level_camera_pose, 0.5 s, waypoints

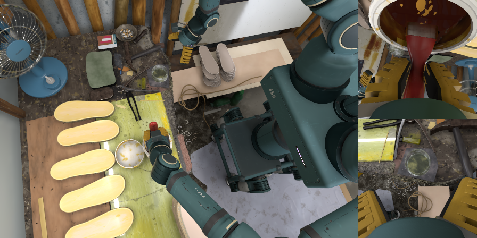R 39 736 539, -52 82 -23, -40 0 92, 87. L -37 729 180, -20 69 70, -96 -2 -27, 21. Camera 885, 7 95 31, 100 -7 0
R510684385448582477460500592087 L491682295480569570404498473021

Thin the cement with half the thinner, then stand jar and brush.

L491682295480569570404499473054
